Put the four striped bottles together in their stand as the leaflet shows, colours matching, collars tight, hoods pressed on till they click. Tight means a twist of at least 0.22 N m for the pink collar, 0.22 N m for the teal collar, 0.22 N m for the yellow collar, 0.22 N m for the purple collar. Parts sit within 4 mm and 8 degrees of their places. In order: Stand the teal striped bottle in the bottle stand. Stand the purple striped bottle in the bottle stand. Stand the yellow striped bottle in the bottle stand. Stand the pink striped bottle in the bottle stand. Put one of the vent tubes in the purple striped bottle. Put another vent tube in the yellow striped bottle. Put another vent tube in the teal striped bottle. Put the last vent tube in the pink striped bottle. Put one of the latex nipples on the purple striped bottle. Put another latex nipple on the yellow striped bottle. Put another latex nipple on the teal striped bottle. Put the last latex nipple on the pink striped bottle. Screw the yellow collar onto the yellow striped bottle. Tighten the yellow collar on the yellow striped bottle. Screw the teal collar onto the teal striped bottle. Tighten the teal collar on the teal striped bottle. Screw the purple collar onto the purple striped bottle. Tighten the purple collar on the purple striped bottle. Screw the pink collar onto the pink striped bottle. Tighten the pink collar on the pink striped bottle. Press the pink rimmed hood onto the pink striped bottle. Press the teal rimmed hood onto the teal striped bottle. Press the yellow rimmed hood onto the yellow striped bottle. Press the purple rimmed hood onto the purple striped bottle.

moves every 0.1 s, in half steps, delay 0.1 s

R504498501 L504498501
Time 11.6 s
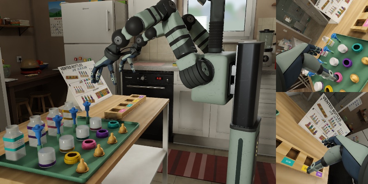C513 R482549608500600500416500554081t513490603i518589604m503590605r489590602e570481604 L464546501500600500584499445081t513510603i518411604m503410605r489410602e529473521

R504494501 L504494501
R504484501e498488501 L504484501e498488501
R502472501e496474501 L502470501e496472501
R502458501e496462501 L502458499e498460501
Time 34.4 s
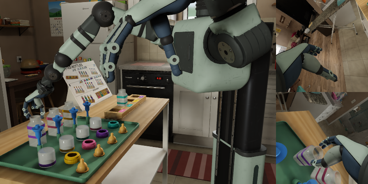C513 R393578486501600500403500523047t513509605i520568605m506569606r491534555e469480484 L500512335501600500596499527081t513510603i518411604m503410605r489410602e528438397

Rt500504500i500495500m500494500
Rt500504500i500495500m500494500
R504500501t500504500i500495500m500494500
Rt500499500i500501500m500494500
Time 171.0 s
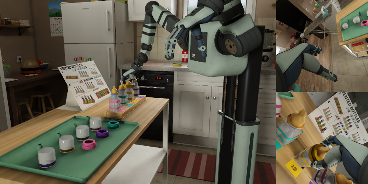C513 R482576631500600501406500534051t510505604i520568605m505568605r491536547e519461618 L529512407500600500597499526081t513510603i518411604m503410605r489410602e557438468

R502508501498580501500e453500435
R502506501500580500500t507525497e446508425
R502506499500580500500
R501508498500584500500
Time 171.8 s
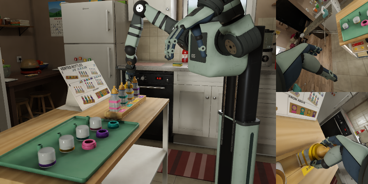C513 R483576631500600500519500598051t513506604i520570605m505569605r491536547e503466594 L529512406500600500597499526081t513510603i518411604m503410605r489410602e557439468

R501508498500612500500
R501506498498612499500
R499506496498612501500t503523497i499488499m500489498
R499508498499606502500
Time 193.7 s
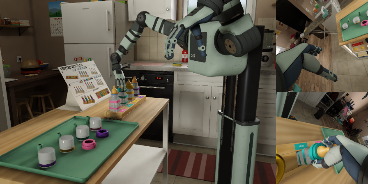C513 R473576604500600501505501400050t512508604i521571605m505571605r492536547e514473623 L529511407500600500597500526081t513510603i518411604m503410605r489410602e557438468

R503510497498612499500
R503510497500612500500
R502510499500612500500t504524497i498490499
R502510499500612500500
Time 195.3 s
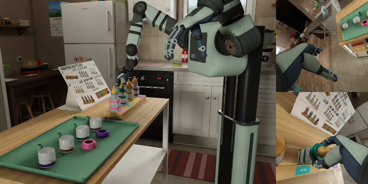C513 R474576604500600500459500591050t509508604i520570605m505571605r492536547e502467591 L529512406500600500597500526081t513510603i518411604m503410605r489410602e557439468

R503510497501612498500t506523497i499489499m500489498
R501510496500612500500
R501508498500612500500
R501508498500612500500
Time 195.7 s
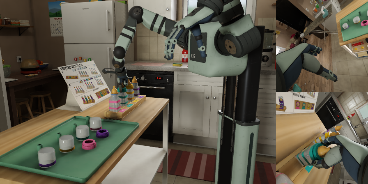C513 R474576604500600501548499588050t511508604i520571605m505571605r492536547e497475588 L529511406500600500597500526081t513510603i518411604m503410605r489410602e557439468

R499510498500598500500
R499508498498574499500
R501508498498546501500
hold
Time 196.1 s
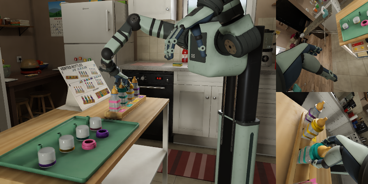C513 R474576604500600501587500549050t512509604i520571605m505571605r492536547e495482591 L529511407500600500597499526081t513510603i518411604m503410605r489410602e557439468

R501508498500506500500
hold
Rt502521497m500490498
Rt501510499i500494500m500495499
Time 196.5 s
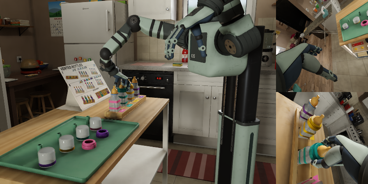C513 R474576604500600501588499547050t512509604i520571605m505571605r492536547e495483591 L529511407500600500597500526081t513510603i518411604m503410605r489410602e557439468

R500508500498500499500t499500500i500500501m500500501
Rt500499500i500501500m500500501
Rt500499500m500500501
Rt500499500i500500499m500500499
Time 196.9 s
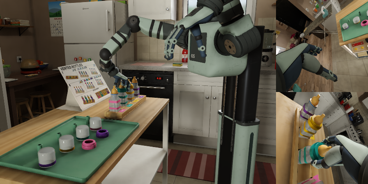C513 R474577604501600501588499547054t512507604i520574605m505573606r492536547e495483591 L528512407501600500597499526081t513510603i518411604m503410605r489410602e557439468

Rt500498500i500501500m500501499
Rt500494500i499504500m500505499r500500501
Rt500492500i499508500m500510500r500499504
R502498499500484500500t501491500i500508500m500509500
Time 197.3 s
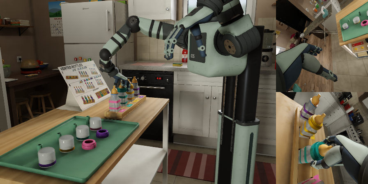C513 R474578604500600500588499548067t512501604i519580605m505580605r492535549e495483591 L528511407501600500597499526081t513510603i518411604m503410605r489410602e558438469

R502498499500458500500t501495500i500504500r500499505
R504498501500430500500m501500500r500499504
R504498501500410500500i500499501r500499504
R504498499500400500500
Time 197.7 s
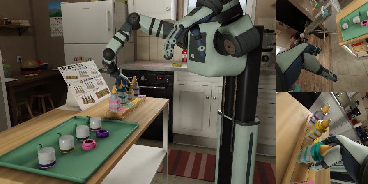C513 R474578604501600500558499582073t513497604i520582605m506582605r492534554e496477588 L528511407501600500597499526081t513510603i518411604m503410605r489410602e558438469

R502496499500396500500m500499500
R502496501498396499500
R501498502498396499500
R501500502498396501500
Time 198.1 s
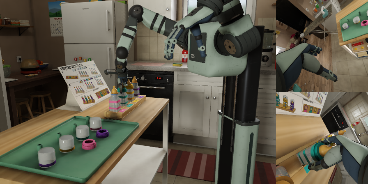C513 R474577604501600500484500599072t513497604i520582606m506582605r492534555e500468588 L529511407501600500597499526081t513510603i518411604m503410605r489410602e558438469

R502500501499396502500
R502498501499402502500
R502498501498408501500e533478562
R500498500498414501500e533476548
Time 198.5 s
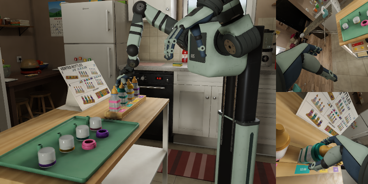C513 R474577604501600500418501557072t513497604i520582606m506582605r492534555e506463599 L529511407501600500597499526081t513510603i518411604m503410605r489410602e557438468

R499496502499420502500e531480537
R498496501499424502500e532492552
R500496500500424500500
R500498500500420500500
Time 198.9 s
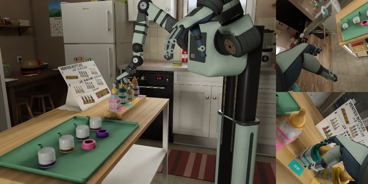C513 R474577604501600501400501505072t513497604i520582606m506582605r492534555e513461609 L528512407501600500597499526081t513510603i518411604m503410605r489410602e557438468

R499498502498414501500
R501498502498404501500
R502496501500396500500
R502496499500394500500
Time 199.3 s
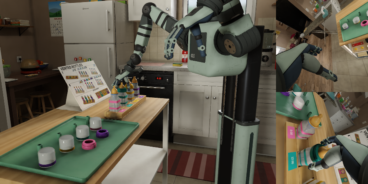C513 R474576604500600501421501438072t513497604i520582606m506582605r492534555e517465619 L529511407500600500597499526081t513510603i518411604m503410605r489410602e557438468

R502498499500394500500
R502498501500394500500
R504496501498394499500
R504496501499396498500
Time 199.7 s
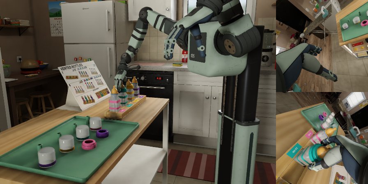C513 R473576604500600500478500402072t513497604i520582606m506582605r492534555e511472618 L528511407501600500597499526081t513510603i518411604m503410605r489410602e557438468

R504496501501396498500
R502498499500410500500
R503498497500428500500
R504496499501456498500
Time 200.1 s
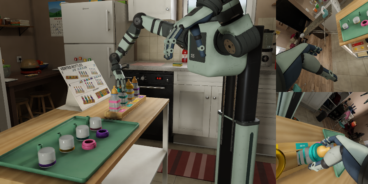C513 R473576604500600500543500410072t513497604i520582606m506582605r492534555e503479611 L528511407501600500597499526081t513510603i518411604m503410605r489410602e557438468

hold
R504498499500498500500
hold
Rt500503501m500498501
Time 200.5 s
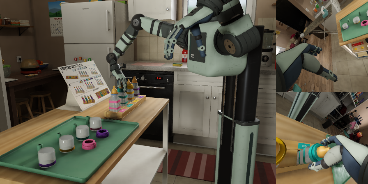C513 R474576604500600500550500413072t513497604i520582606m506582605r492534555e502480609 L529511407501600500597499526081t513510603i518411604m503410605r489410602e557438468

Rt500506501i500496500m500495501
R500500500500502500500t500506500m500495500
Ri500496500m500496500
R502498501500500500500t500503500i500497500m500495500
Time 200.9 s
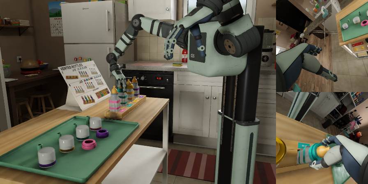C513 R473576604500600500549500413061t513503605i520578606m506577605r492534555e502480610 L528511407501600500597499526081t513510603i518411604m503410605r489410602e557438468

Rt500505500i500496500m500495500
Rm500495500
Rt500504500i500496500m500495500
Rt500499500i500496500m500500499
hold
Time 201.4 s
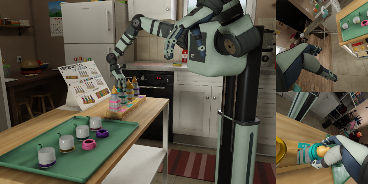C513 R473576604500600500549500413054t513506605i520572606m505572605r492534555e502480610 L528511407501600500597499526081t513510603i518411604m503410605r489410602e557438468

Rt500502500i500501500m500499500
Rt500512500i500497500m500494500r500500499
R502500499500502500500t501520498i500493500m500490499r500500497
R504500499500522500500t501522497i499490499m500488498
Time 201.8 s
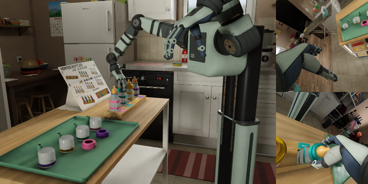C513 R473576604500600500549500413052t513507605i520572606m505572605r492534555e502480610 L528511407501600500597499526081t513510603i518411604m503410605r489410602e557438468

R504500499500548500500i499490499
R504500499499576502500t501521497i499488499m499487498r500500498
R503502497501596502500t502522497r500500498e544464541
R503502497500606500500r500500498
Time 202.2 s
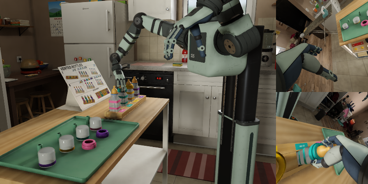C513 R474576604500600500509500400050t512508605i520571605m505571605r492534552e509474616 L528511407501600500597499526081t513510603i518411604m503410605r489410602e557438468

R503502497500608500500
R501502498500608500500i499490500m500489498r500500498
R501502496500608500500
R501502496500608500500
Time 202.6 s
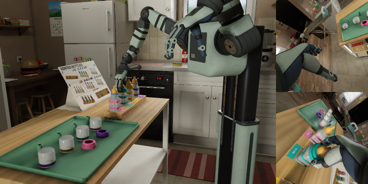C513 R474576605501600500436501423050t512508605i520571606m505570605r492534549e518466621 L529511407501600500597499526081t513510603i518411604m503410605r489410602e557439468

R501502496502608501500i499490499r500501498
R501502498502600501500
R502504499500588500500e478486462
R502504499500582500500e469490451
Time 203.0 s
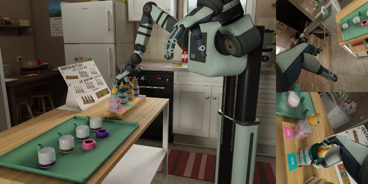C513 R474576605501600500401501488050t512508605i520571606m505570605r492535547e517461615 L529511407501600500597499526081t513510603i518411604m503410605r489410602e557438468

R502504499500578500500t504523496r500501500
R501502498502574501500
R501502498502574501500
R501502496502578501500
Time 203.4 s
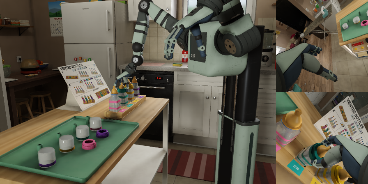C513 R474576605500600500409500542050t512508604i520571605m505570605r492536547e508460598 L529511407501600500597499526081t513510603i518411604m503410605r489410602e557438468

R501502498501582498500
R501502498501590498500
R501502498502600501500
R501502498502608501500
